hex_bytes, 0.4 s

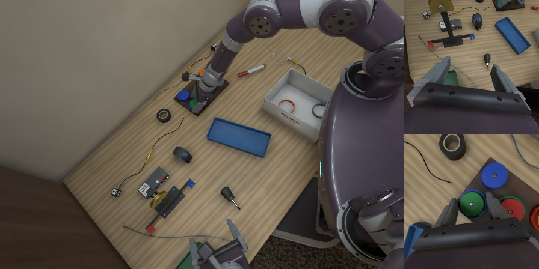R -140 808 533, -49 87 -4, -10 0 100, 65. L -58 621 9, -31 73 61, 90 3 43, 94. Base. Camera 842, -12 90 42, 99 14 0

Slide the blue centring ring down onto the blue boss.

8328017AA7F47FA7F8696800800800800800800000800800800
